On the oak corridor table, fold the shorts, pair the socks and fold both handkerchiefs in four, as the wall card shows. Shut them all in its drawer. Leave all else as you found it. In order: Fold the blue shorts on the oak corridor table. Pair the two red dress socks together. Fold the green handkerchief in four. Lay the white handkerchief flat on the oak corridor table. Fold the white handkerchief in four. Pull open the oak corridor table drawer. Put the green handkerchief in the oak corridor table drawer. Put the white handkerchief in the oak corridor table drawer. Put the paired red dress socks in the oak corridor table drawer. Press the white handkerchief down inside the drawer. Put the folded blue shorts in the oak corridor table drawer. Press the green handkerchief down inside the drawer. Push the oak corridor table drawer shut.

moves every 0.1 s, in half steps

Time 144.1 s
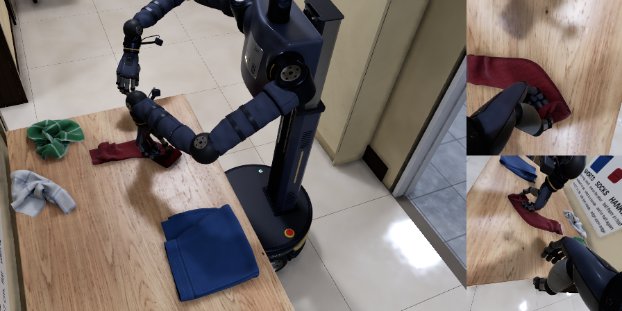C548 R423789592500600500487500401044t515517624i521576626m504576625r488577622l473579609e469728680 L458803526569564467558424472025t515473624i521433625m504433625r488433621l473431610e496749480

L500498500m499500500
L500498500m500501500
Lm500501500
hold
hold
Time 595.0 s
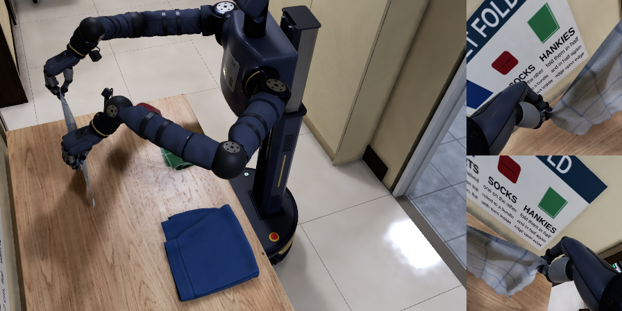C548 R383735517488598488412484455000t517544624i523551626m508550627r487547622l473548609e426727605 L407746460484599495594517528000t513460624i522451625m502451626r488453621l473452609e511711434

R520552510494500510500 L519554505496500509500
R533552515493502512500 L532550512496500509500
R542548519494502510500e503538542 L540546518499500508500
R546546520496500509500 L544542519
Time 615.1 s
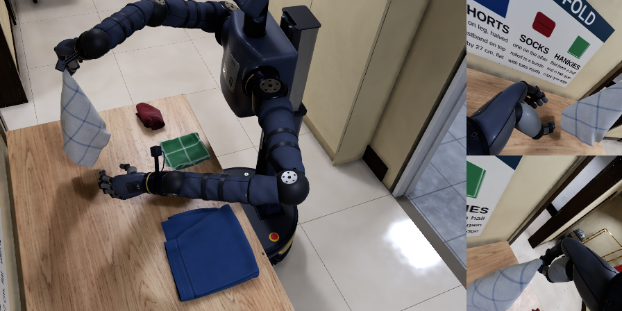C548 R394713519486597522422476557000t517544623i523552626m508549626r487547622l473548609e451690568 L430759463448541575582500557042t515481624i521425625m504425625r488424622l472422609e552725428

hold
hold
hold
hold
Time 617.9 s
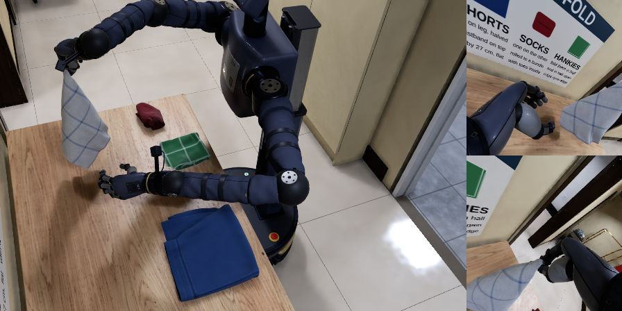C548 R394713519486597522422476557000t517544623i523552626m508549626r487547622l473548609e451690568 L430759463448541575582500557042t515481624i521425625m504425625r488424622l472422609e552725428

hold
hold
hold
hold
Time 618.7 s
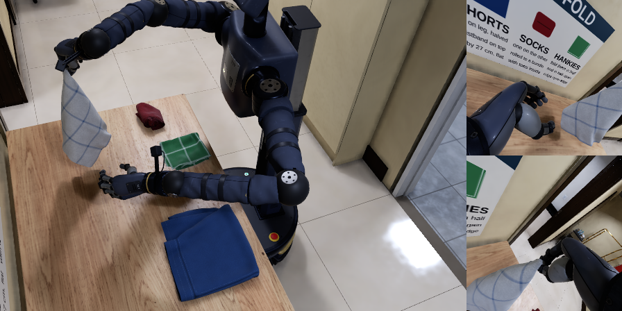C548 R394713519486597522422476557000t517544623i523552626m508549626r487547622l473548609e451690568 L430759463448541575582500557042t515481624i521425625m504425625r488424622l472422609e552725428

hold
hold
hold
hold
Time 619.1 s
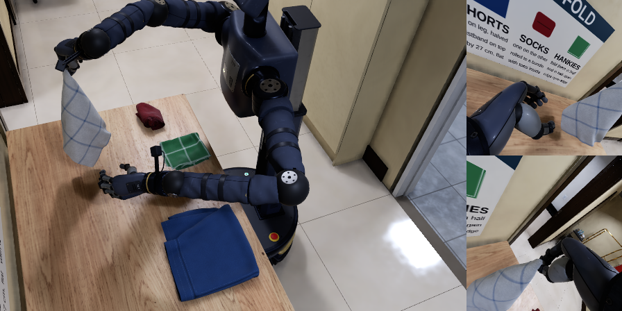C548 R394713519486597522422476557000t517544623i523552626m508549626r487547622l473548609e451690568 L430759463448541575582500557042t515481624i521425625m504425625r488424622l472422609e552725428

hold
hold
hold
hold
hold
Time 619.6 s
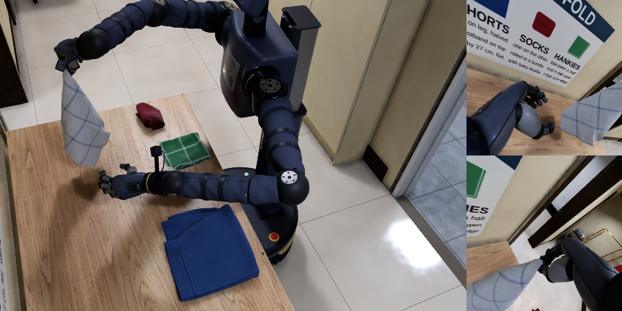C548 R394713519486597522422476557000t517544623i523552626m508549626r487547622l473548609e451690568 L430759463448541575582500557042t515481624i521425625m504425625r488424622l472422609e552725428

R504500501500492500500
R506498500501482498500
R506498500501474496500
R509498499501468496500e480480546
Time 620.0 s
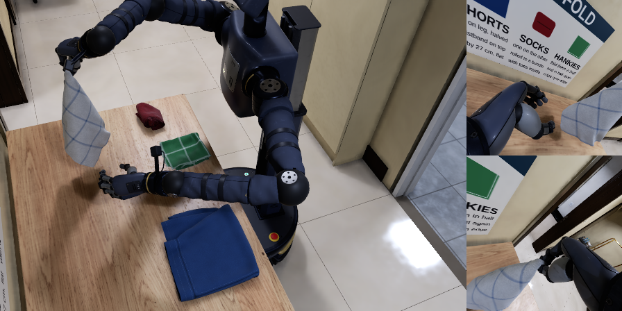C548 R395713519484597520414477545000t517544623i523552626m508549626r487547622l473548609e448688573 L430759463448541575582500557042t515481624i521425625m504425625r488424622l472422609e552725428

R511498500501464496500
R511496500503464497500
R509496499503466497500m497489494
R509498499501466496500
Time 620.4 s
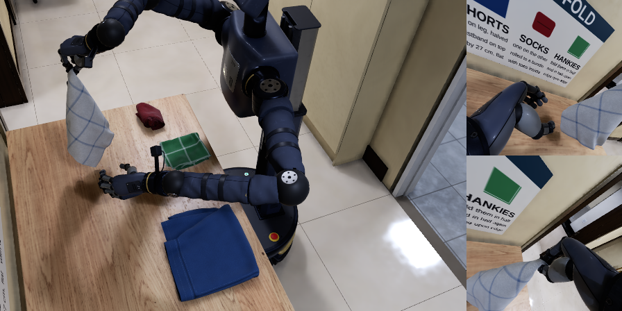C548 R397713518481597518405478520000t517544623i523552626m508549626r487547622l473548609e443685583 L430759463448541575582500557042t515481624i521425625m504425625r488424622l472422609e552726428

R509498499501464496500
R509498499501464496500
R509498499501464496500
R509498499501464496500e488496541
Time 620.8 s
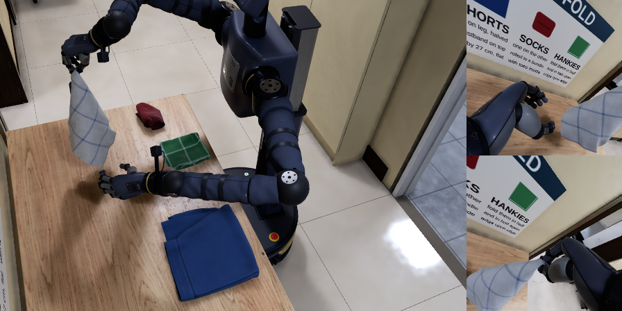C548 R399713518479597514402480494000t517544623i523552626m508549626r487547622l473548609e440684592 L430759463448541575582500557042t515481624i521425625m504425625r488424622l472422609e552726428

R510498497501464496500
R510498497503466497500
R509500499503466497500
R509500499501464496500
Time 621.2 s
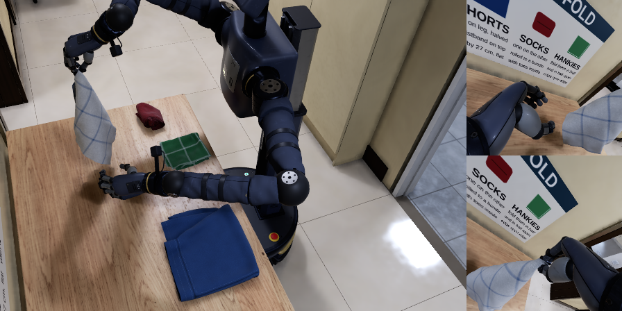C548 R401712517478597511407482469000t517545623i523552626m508549626r487547622l473548609e437684599 L430759463448541575582500557042t515481624i521425625m504425625r488424622l472422609e552726428

R509498499501464496500
R509498499501464496500
R510500497501464496500
R510500497503466499500e491508529
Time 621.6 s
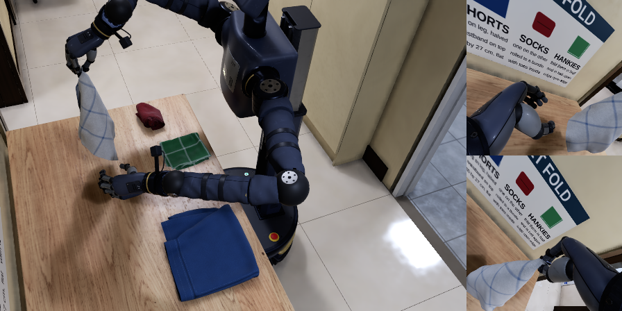C548 R403712517478597506418485445000t516545623i523552626m508549626r487547622l473548609e435687606 L430759463448541575582500557042t515481624i521425625m504425625r488424622l472422609e552726428

R509500499502466501500e494506528
R511500500501464503500
R509500499503464503500
R510500497502466505500
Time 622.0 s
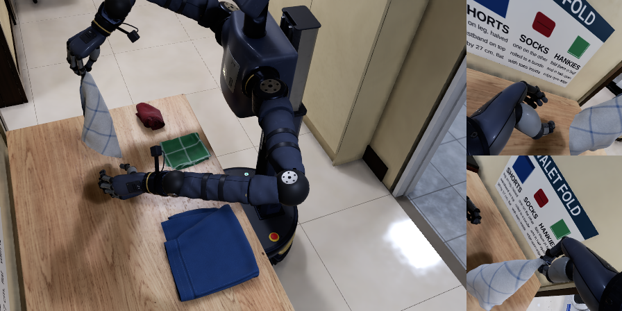C548 R405712516475597502435485425000t516545623i523552626m508549626r487547622l473548609e433689611 L430759463448541575582500557042t515481624i521425625m504425625r488424622l472422609e552726428

R510500497502466505500
R511500498502464507500
R511500498502464507500
R510500497502466505500
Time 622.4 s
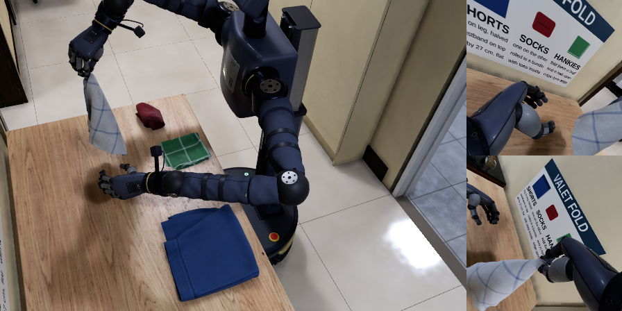C548 R407712515470595496458483411000t516545623i523552626m508549626r487547622l473548609e431693615 L430759463448541575582500557042t515481624i521425625m504425625r488424622l472422609e552726428

R510500497502466505500
R510502497500466504500
R510502497500464504500e495514513
R509502499502464507500
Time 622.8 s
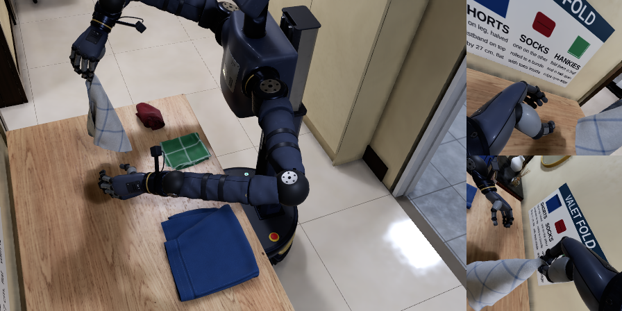C548 R409712514468594490483483403000t517545623i523552626m508549626r487547622l473548609e430697618 L430759463448541575582500557042t515481624i521425625m504425625r488424622l472422609e552726428

R509500499502466507500
R512500496502466505500
R510500495502464505500
R510502497502464505500
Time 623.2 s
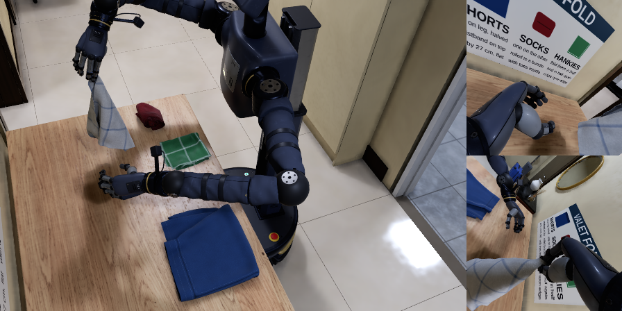C548 R411713513467593483509485402000t517545623i523552626m508549626r487547622l473548609e429701618 L430759463448541575582500557042t515481624i521425625m504425625r488424622l472422609e552726428

R510504497502464507500
R510502497502464507500
R508500497502466505500
R508502497502466505500
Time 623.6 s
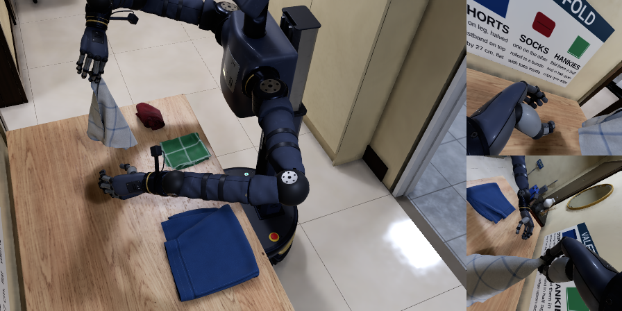C548 R413713512468592476534487407000t517545623i523552626m508549626r487547622l473548609e428705616 L430759463448541575582500557042t515481624i521425625m504425625r488424622l472422609e552726428

R510502495502464505500
R510502497502466505500e498506482
R508502497502468505500
R507502498502472505500
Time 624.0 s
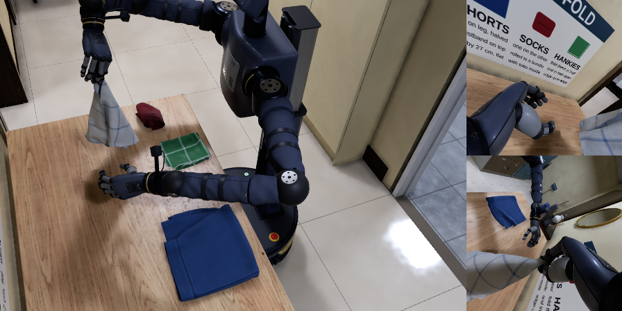C548 R415713511471591469557490418000t517545623i523552626m508549626r487547622l473548609e427707613 L430759463448541575582501557042t515481624i521425625m504425625r488424622l472422609e552725428

R505500498502480505500
R503500499501486503500
R503500499
R502500501500498500500
